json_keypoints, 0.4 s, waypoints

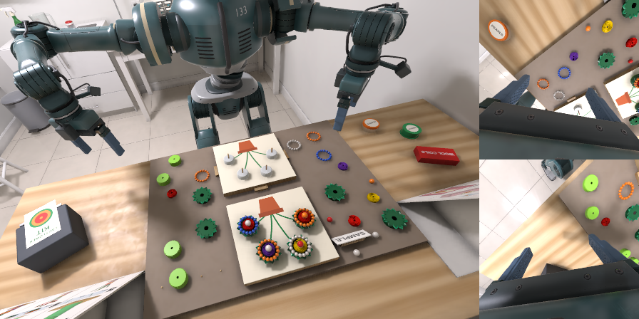R 349 -408 158, 2 11 -99, 46 88 11, 110. L 439 262 175, -1 0 -100, 67 -74 -1, 110. Base. Camera 875 -102 568, -67 9 -74, 23 97 -9
{"right": {"points": [346.4, -421.5, 276.7, 319.4, -465.2, 150.3, 378.9, -350.6, 164.8]}, "left": {"points": [439.4, 261.9, 294.8, 482.4, 214.1, 174.5, 395.0, 310.4, 175.2]}, "base": [0.0, 0.0, 0.000]}

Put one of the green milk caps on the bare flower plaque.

{"right": {"points": [364.9, -408.1, 250.0, 316.8, -423.9, 123.3, 412.7, -338.4, 142.9]}, "left": {"points": [439.5, 262.0, 294.5, 482.5, 214.2, 174.1, 395.1, 310.5, 174.8]}, "base": [-0.1, 0.0, 0.000]}
